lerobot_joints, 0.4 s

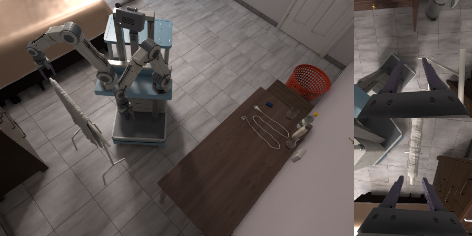R joints 91 18 108 0 54 44, 270 -578 379, -1 0 -100, 71 -71 0, 51. L joints -43 13 121 -22 48 -76, 579 -1 370, 20 20 -96, 72 -69 1, 50. Torso joints 720. Camera 1267 171 1619, -50 9 -86, -1 99 11
{"right_j1.pos": 91.2, "right_j2.pos": 18.1, "right_j3.pos": 108.1, "right_j4.pos": -0.4, "right_j5.pos": 53.6, "right_j6.pos": 43.9, "right_grip.pos": 64, "left_j1.pos": -42.9, "left_j2.pos": 12.6, "left_j3.pos": 120.7, "left_j4.pos": -21.9, "left_j5.pos": 48.2, "left_j6.pos": -75.7, "left_grip.pos": 62, "t1.pos": 720.0}

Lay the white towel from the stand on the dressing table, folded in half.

{"right_j1.pos": 91.2, "right_j2.pos": 18.2, "right_j3.pos": 108.0, "right_j4.pos": -0.4, "right_j5.pos": 53.7, "right_j6.pos": 43.9, "right_grip.pos": 64, "left_j1.pos": -51.4, "left_j2.pos": 19.8, "left_j3.pos": 101.7, "left_j4.pos": -8.1, "left_j5.pos": 59.2, "left_j6.pos": -79.6, "left_grip.pos": 62, "t1.pos": 720.0}
